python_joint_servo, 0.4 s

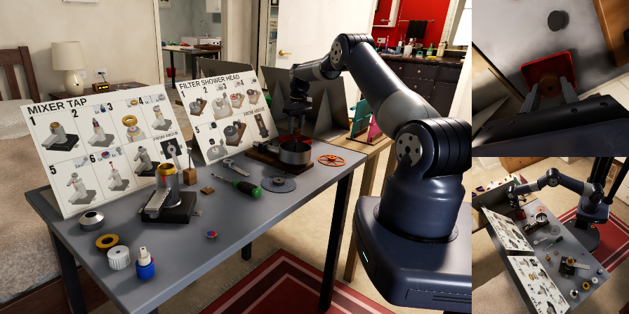R joints 71 71 32 0 77 -18, 279 -619 859, 1 0 -100, 79 61 1, 41. Torso joints 480. Base. Camera 384 623 1271, 10 -91 -40, -99 -11 1
arm.servo_j([1.233, 1.239, 0.558, 0.006, 1.342, -0.320])
arm.gripper.move(0.041)
torso.move(0.480)
base.move(0.000, 0.000, 0.000)

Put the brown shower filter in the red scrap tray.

arm.servo_j([1.233, 1.275, 0.567, 0.006, 1.298, -0.320])
arm.gripper.move(0.032)
